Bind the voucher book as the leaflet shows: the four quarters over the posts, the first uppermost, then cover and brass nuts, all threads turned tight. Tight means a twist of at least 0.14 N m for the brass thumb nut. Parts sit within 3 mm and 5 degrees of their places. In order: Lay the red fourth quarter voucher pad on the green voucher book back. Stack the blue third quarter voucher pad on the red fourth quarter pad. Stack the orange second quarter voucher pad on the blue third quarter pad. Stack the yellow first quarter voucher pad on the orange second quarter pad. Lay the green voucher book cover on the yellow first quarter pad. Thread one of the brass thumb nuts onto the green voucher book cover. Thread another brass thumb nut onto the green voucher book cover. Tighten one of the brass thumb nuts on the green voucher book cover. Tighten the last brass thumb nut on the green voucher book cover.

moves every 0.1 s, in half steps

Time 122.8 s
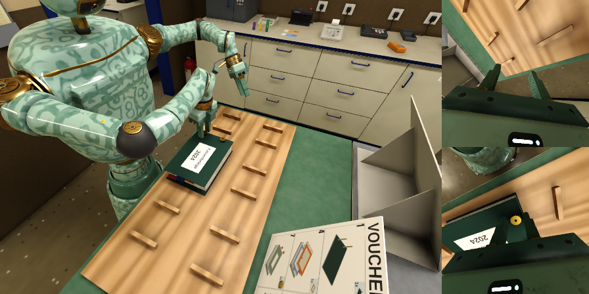C545 R485631401500600500549500587033e450580338 L526613441539584462485547587059e474573528

R498500501500388500500e494542507
R500500500500388500500
R500500500500390500500
R500500500500390500500
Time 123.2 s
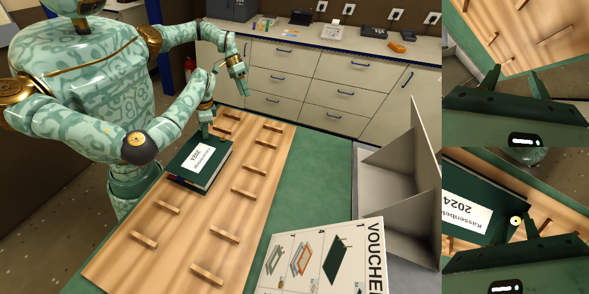C545 R485631401500600500468500595033e449588340 L526613441538584462485547587059e474573528

R498500501500390500500
R498498501500390500500e490536516
R500498500500388500500
R500500500500390500500e495518509
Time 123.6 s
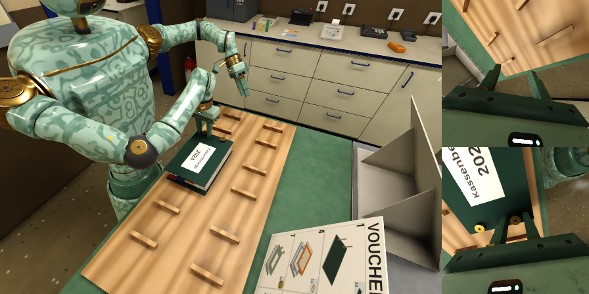C545 R485631401500600500408500540033e447595343 L526613441539584462485547587059e474573528

R500500500500396500482
R500500500500432500500
R498500501500474500500
hold
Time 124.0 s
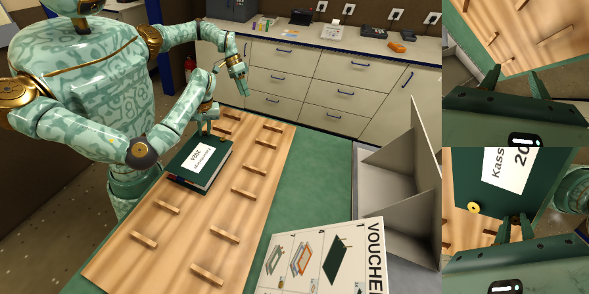C545 R485631401500600500401500489021e447597344 L526613441539584462485547587059e474573528

hold
hold
hold
R498500501500546500500
R498500501500592500500
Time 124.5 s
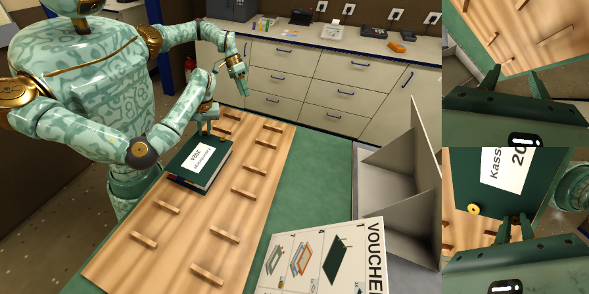C545 R485631401500600500400500503021e447596343 L526613441539584462485547587059e474573528

R498500501500610500500
R498500501500610500500e507470488
R498500501500612500500
R498500501500612500500
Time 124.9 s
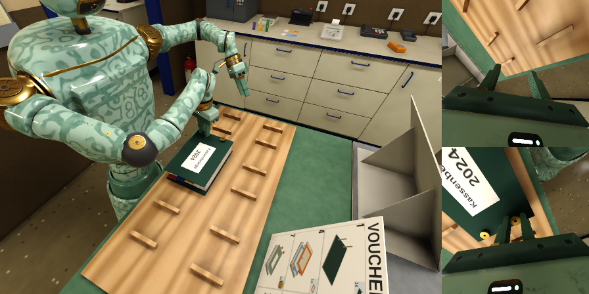C545 R485631401500600500435499576021e449589340 L526613441539584462485547587059e474573528

R500500500500610500500
R499502498498610501500e506470493
R499502498498612501500
R499502498497612499500
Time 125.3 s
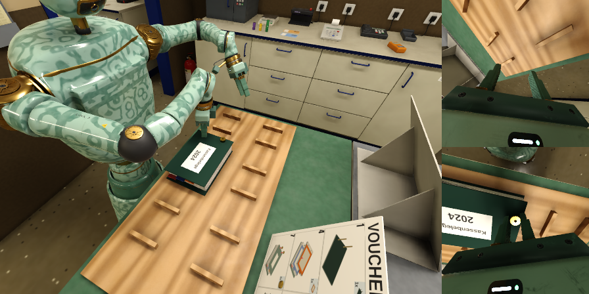C545 R485631401500600501512499599021e450581338 L526613441539584462485547587059e474573528

R499502498497610499500
R499502498500612500500
R499502498500612500500
R498502496498610501500
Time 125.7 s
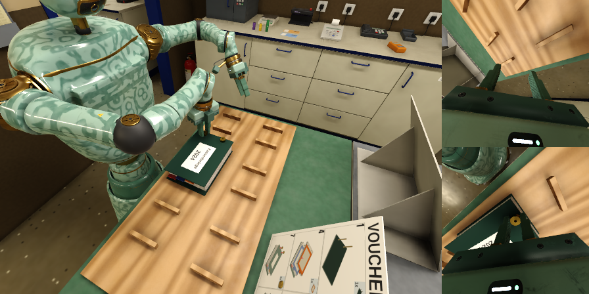C545 R485631401500600501582499558021e451573337 L526613441539584462485547587059e474573528

R498502496498612501500e501470502
R498502496498612501500
R498502496498612501500
R496502497498612501500
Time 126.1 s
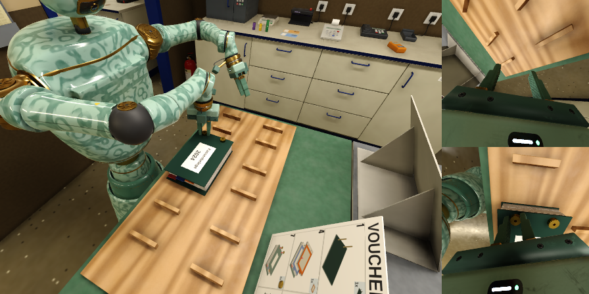C545 R486631401500600501597500477021e451566338 L526613441539584462485547587059e474573528

R496502495498610501500
R496502495498608501500
R496502495498610501500
R496502495498610501500
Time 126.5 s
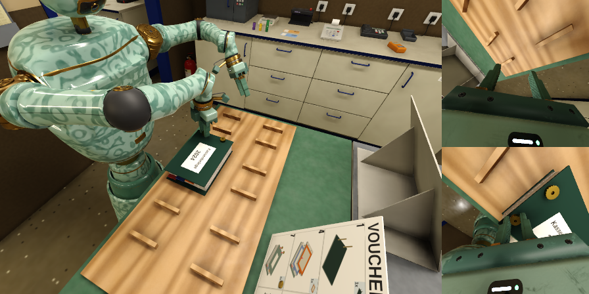C545 R486631401500600501549500413021e451557340 L526613441538584462485547587059e474573528

R496502495498612501500
R496502495498610501500
R496502495498612501500
R496502495498612501500
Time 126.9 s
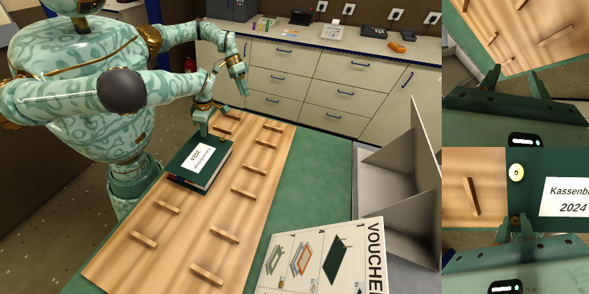C545 R486631401500600501468501405021e450549344 L526613441539584462485547587059e474573528

R496502495497610499500e496476515
R496502495496604500512
R496502497498566501500
R496502497498526501500
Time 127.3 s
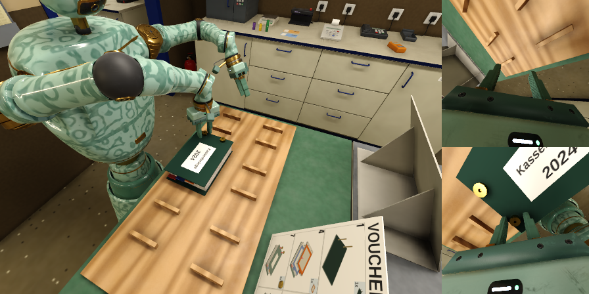C545 R485631401500600500414500448033e449544347 L526613441538584462485547587059e474573528

hold
R498498501500500500500
hold
hold
hold
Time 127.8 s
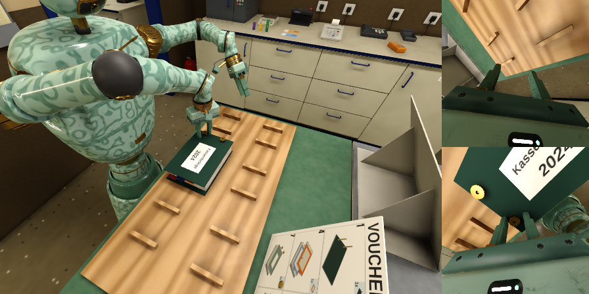C545 R485631401500600500413500450033e449544347 L526613441539584462485547587059e474573528

hold
R500500500500454500500
R500500500500406500500
R500500500501390502500
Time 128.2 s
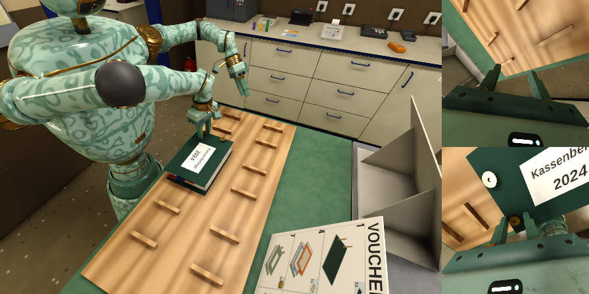C545 R485631401500600500443500418033e450547345 L526613441539584462485547587059e474573528

R500498500501390502500
R498498501500390500500
R498500501500388500500
R498500501500388500500
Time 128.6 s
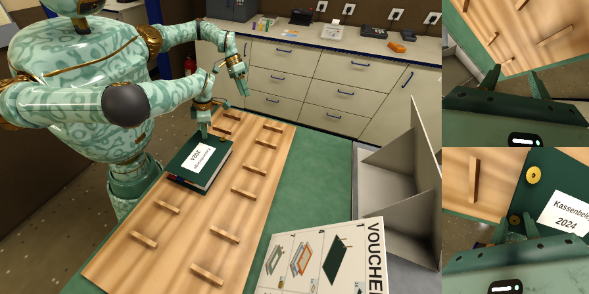C545 R485631401500600500522500403033e451556340 L526613441539584462485547587059e474573528

R500500500500388500500
R500500500500390500500
R498500501500388500500
R498500501500390500500
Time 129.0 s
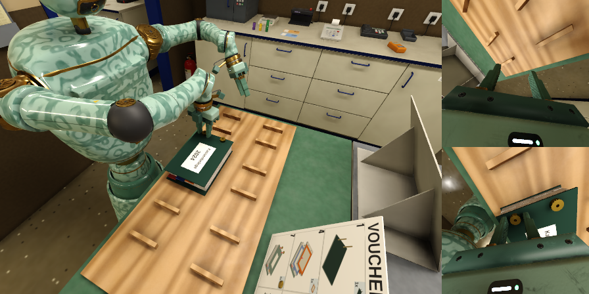C545 R485631401500600500587500451033e451565338 L526613441539584462485547587059e474573528

R500500500500390500500
R500500500500388500500
R500500500500388500500
R498498501500390500500
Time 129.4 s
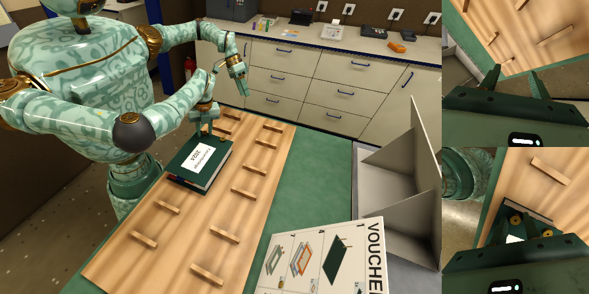C545 R485631401500600501595500532033e451573337 L526613441539584462485547587059e474573528

R498498501500390500500
R498500501500390500500
R500500500500390500500
R500500500500390500500e494538507
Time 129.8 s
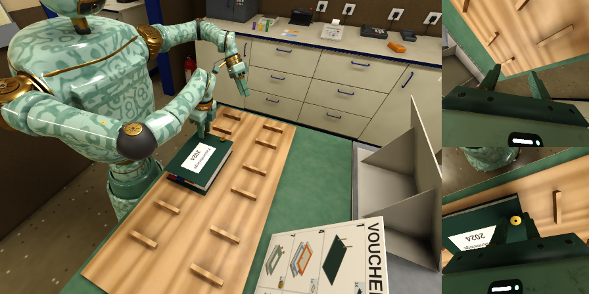C545 R485631401499600500540500592033e450580338 L526613441539584462485547587059e474573528

R498500501500390500500
R498500501499388498500
R498498501499388498500
R500498500500390500500e494536512
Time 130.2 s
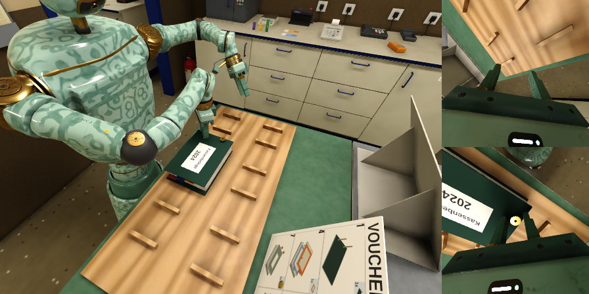C545 R485631401500600500459500591033e449587339 L526613441538584462485547587059e474573528

R500500500500388500500
R500500500500390500500
R498498501500390500500
R498498501500390500500e490534520
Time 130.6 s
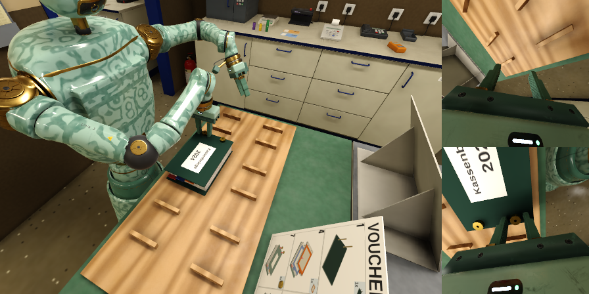C545 R485631401500600500405500531033e448594342 L526613441539584462485547587059e474573528

R500500500500396500482
R500502500500434500500
R500502500500472500500
hold
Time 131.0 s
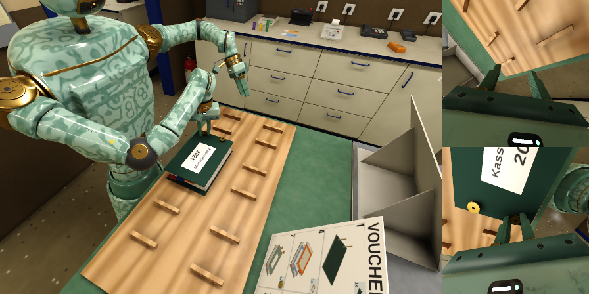C545 R485631401500600500401500490021e446599345 L526613441539584462485547587059e474573528

hold
hold
hold
R498502501500548500500
R498502501500594500500
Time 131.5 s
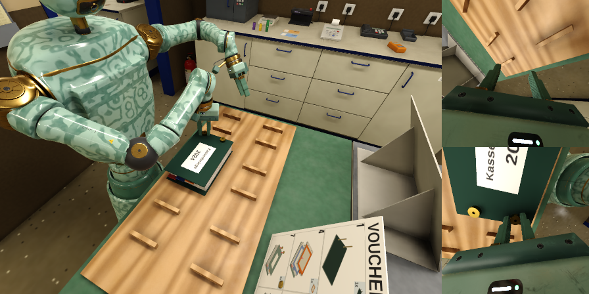C545 R485631401500600500401500513021e446598344 L526613441539584462485547587059e474573528

R498502501500612500500e510470484
R498502501498614501500
R498502501498612501500
R500502500500612500500e506474488
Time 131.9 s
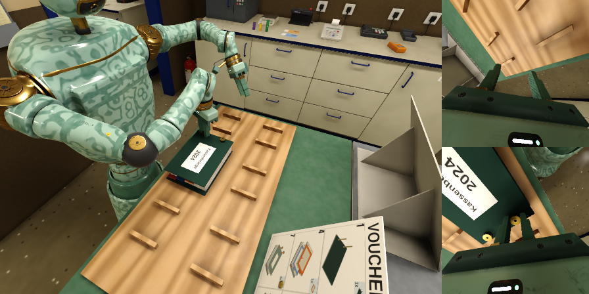C545 R485631401500600500444500583021e449590341 L526613441539584462485547587059e474573528

R500502500500614500500
R500502500499612498500
R499502498499612498500
R499502498500610500500
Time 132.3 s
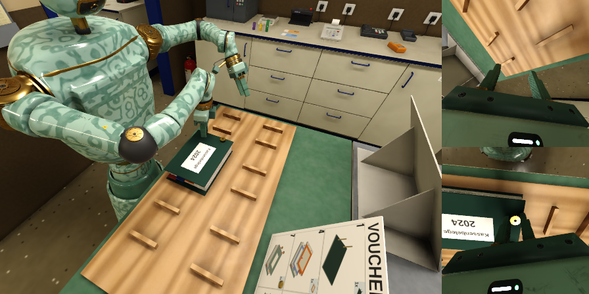C545 R485631401500600500524500597021e450584338 L526613441539584462485547587059e474573528

R499502498500612500500
R499502498498612501500e504470498
R497502499498610501500
R497502499500612500500
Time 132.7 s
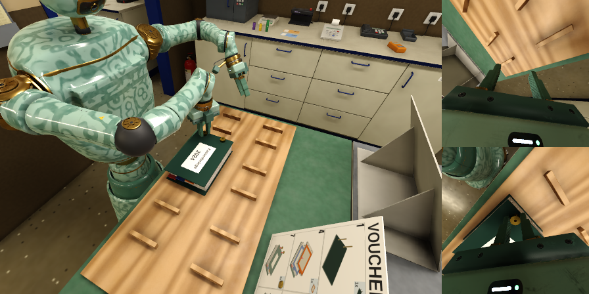C545 R485631401500600500588500547021e451576338 L526613441539584462485547587059e474573528

R497502499500612500500
R497502499500610500500
R496502497498612501500
R496502497498612501500
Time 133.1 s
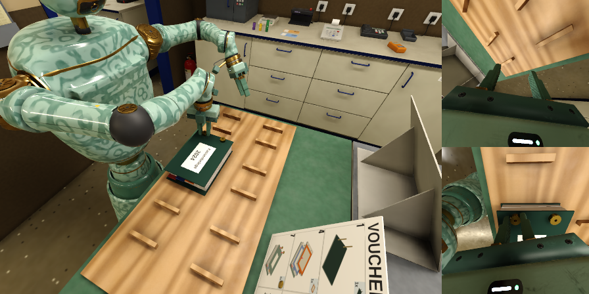C545 R485631401500600500594500467021e451568338 L526613441539584462485547587059e474573528

R496502497498612501500
R496504497500612500500
R496504497500610500500
R496504497498612501500
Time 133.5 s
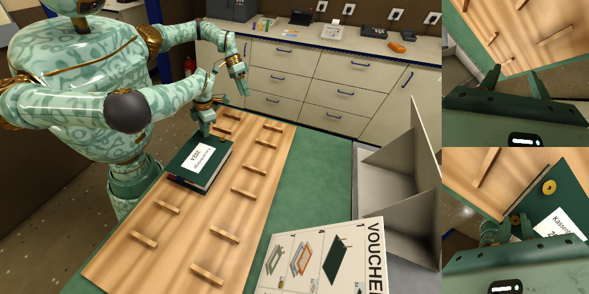C545 R486631401501600501538500407021e451560339 L526613441539584462485547587059e474573528

R496504497498610501500
R496504497498610501500
R496504497498612501500
R496504497498610501500
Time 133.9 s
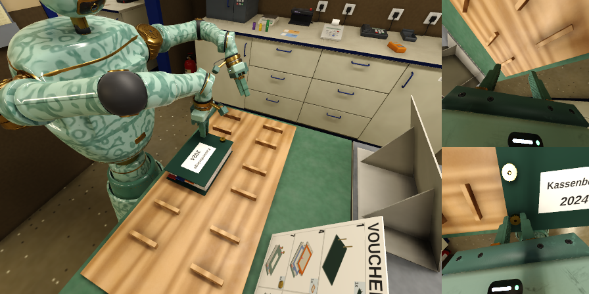C545 R486631401500600501457501410021e450551343 L526613441539584462485547587059e474573528

R496504495498610501500
R496504495498604501512
R496504495498568501500
R496502497497526499500
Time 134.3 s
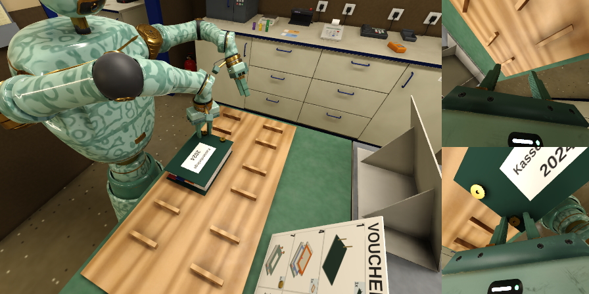C545 R485631401500600501413500451033e449544347 L526613441538584462485547587059e474573528

hold
R500498500500500500500
hold
hold
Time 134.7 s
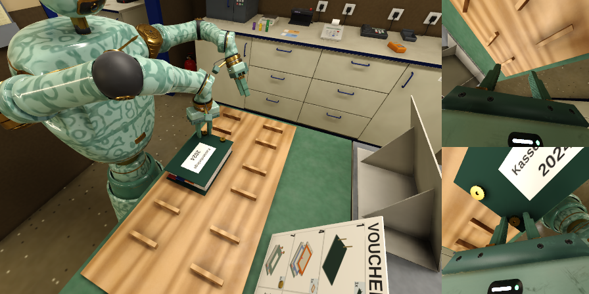C545 R485631401500600500413500452033e449544347 L526613441539584462485547587059e474573528

hold
hold
R498500501500454500500
R498500501500410500500
R500500500500394500500
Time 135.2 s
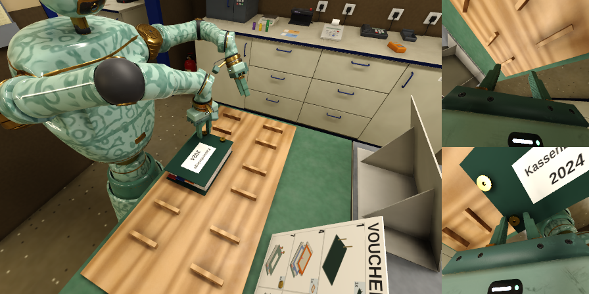C545 R485631401500600500433500426033e450547345 L526613441539584462485547587059e474573528

R500500500500392500500
R498500501500392500500
R498500501500390500500
R500500500499390503500
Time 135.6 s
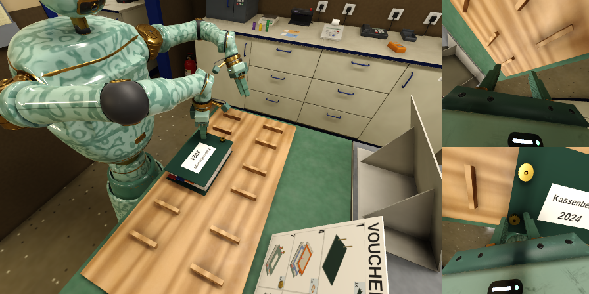C545 R485631401501600500508500400033e451556340 L526613441539584462485547587059e474573528

R500500500498392501500
R498498501500394500500
R498498501500390500500
R500500500500390500500
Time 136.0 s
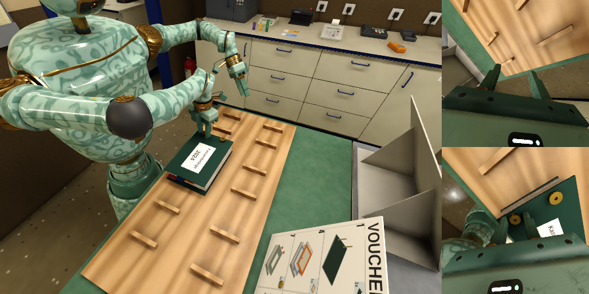C545 R485631401500600500578500437033e451564338 L526613441539584462485547587059e474573528

R501500502500390500500
R498500501500392500500
R498500501500392500500
R500500500500392500500
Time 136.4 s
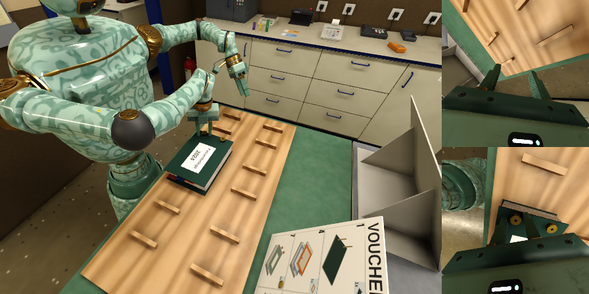C545 R485631401500600500599500515033e451572337 L526613441539584462485547587059e474573528

R500500500500394500500
R500500500500392500500
R498498501500390500500e496540506
R498498501500392500500
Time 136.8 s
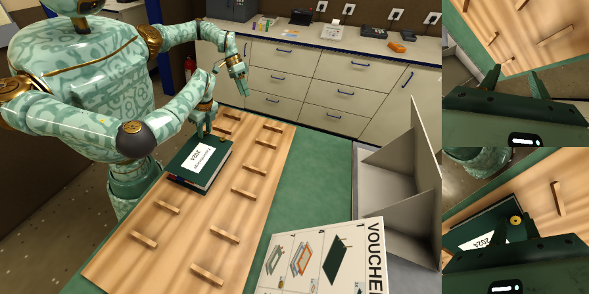C545 R485631401500600501557500582033e450580338 L526613441539584462485547587059e474573528

R498500501500392500500
R500500500500392500500
R500500500500392500500
R498500501499392498500e494536512
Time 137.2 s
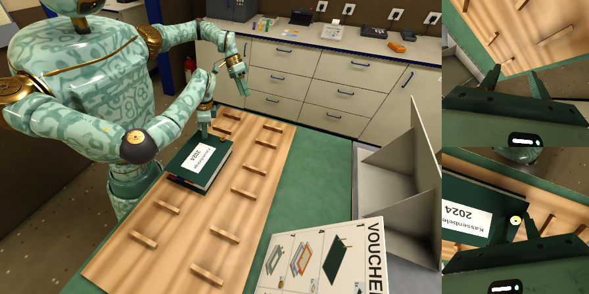C545 R485631401499600500481500598033e449587339 L526613441539584462485547587059e474573528

R498498501499390498500
R500498500500390500500
R500500500500392500500
R498500501500392500500e491536518
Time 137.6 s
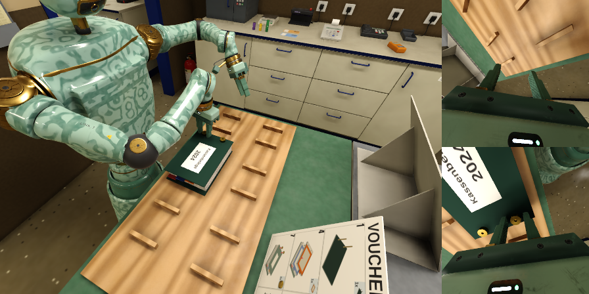C545 R485631401500600500415500553033e448594342 L526613441539584462485547587059e474573528

R498498501500398500467
R500500500500434500500
R500502500500474500500
hold
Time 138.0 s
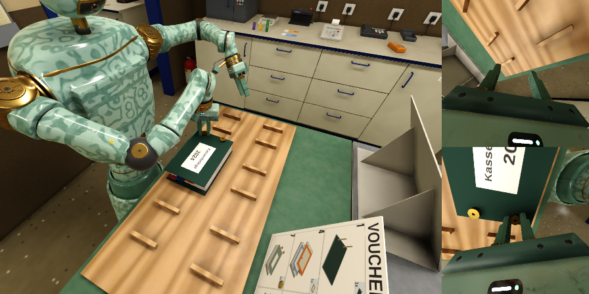C545 R485631401500600500400500505020e446598344 L526613441539584462485547587059e474573528

hold
hold
hold
R500502500500544500500
R500502500500588500500
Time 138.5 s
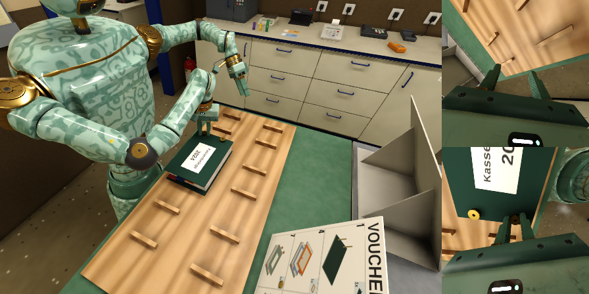C545 R485631401500600500401500517020e447597343 L526613441539584462485547587059e474573528

R500502500500602500500e507474488
R500502500500604500500
R500502500500604500500
R500502500500606500500
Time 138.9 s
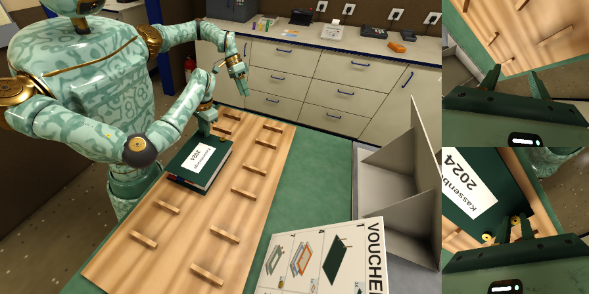C545 R485631401500600501441500581020e448591340 L526613441539584462485547587059e474573528

R500502500498604501500e506474493
R499502498498602501500
R499502498500602500500
R499502498499602498500
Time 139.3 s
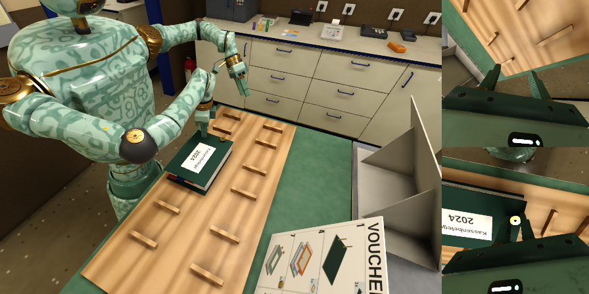C545 R485631401500600501514500599020e450584339 L526613441539584462485547587059e474573528

R499502498499604498500
R499502498500604500500
R499502498500602500500
R499502498500604500500
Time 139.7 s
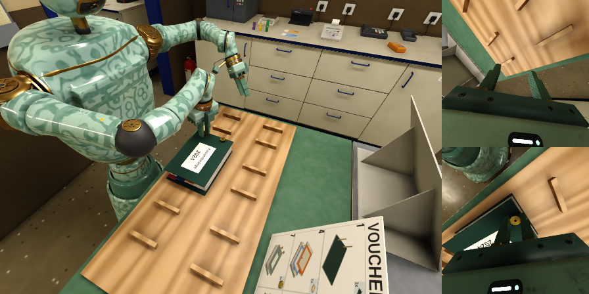C545 R485631401500600501579499562020e451577337 L526613441539584462485547587059e474573528

R499502498500604500500e503474501
R499502498498604501500
R499502498500604500500
R497502499500602500500
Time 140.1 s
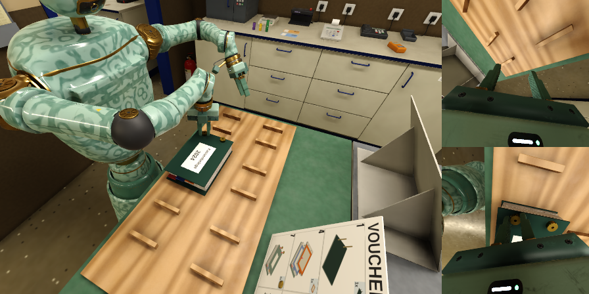C545 R485631401500600500599500489020e451570338 L526613441539584462485547587059e474573528

R496504497500602500500
R496504497498602501500
R496504497498604501500
R496504497498606501500
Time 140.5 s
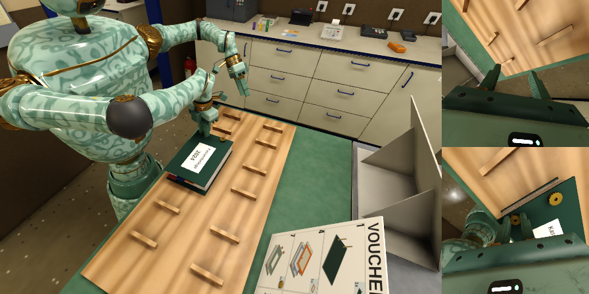C545 R485631401500600500564500423021e451562339 L526613441539584462485547587059e474573528

R499504498500604500500
R499502498499598498500
R501502497499562498500
R501500497500524500500
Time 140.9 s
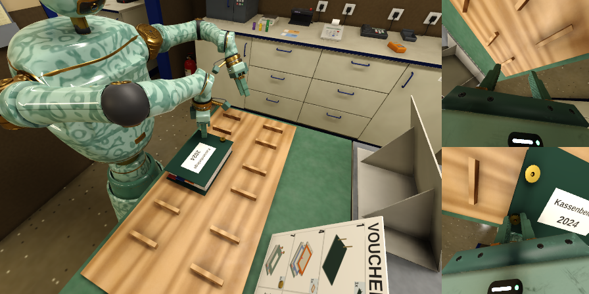C545 R485631401500600500506500400021e451556341 L526613441539584462485547587059e474573528

hold
hold
R501500497497532499500
R501500497497558499500
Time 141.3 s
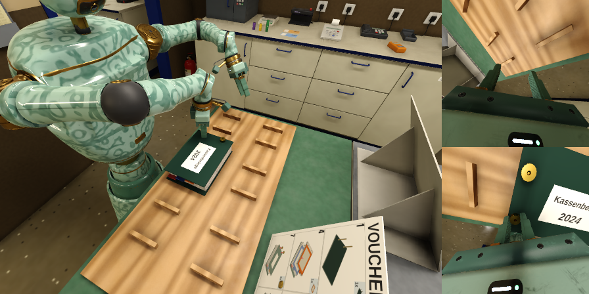C545 R485631401500600500495500400021e451555341 L526613441539584462485547587059e474573528

R501500497500544500500
R500500496500516500500
hold
hold
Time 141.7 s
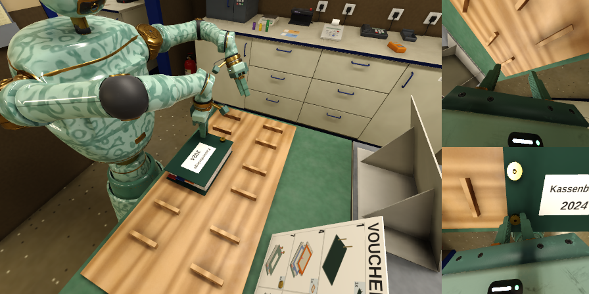C545 R485631401500600501476501403021e451553342 L526613441539584462485547587059e474573528

R498500496497500499523
hold
R499500498500500500500
hold
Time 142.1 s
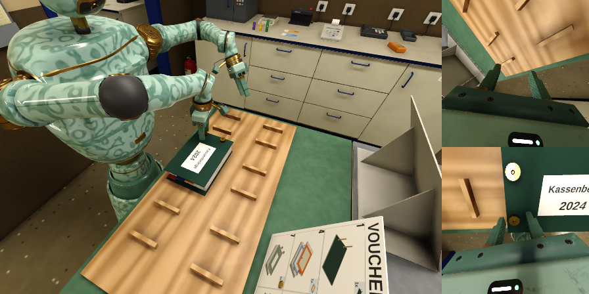C545 R485631401500600500475500403044e451553342 L526613441539584462485547587059e474573528

hold
hold
R498496501
R498492501
R497480495499500498516
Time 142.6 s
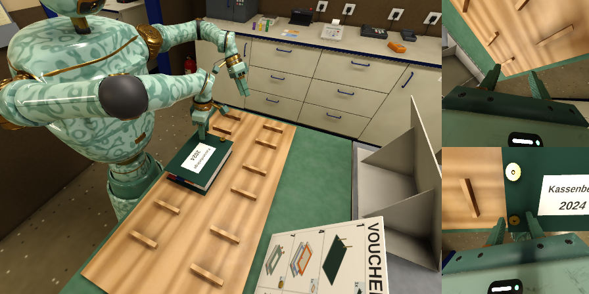C545 R485631401500600500475500403044e451552342 L526613441539584462485547587059e474573528

R494464483498500496500
R490456460499500494500
R484460433499500489500
R477470409499500483500
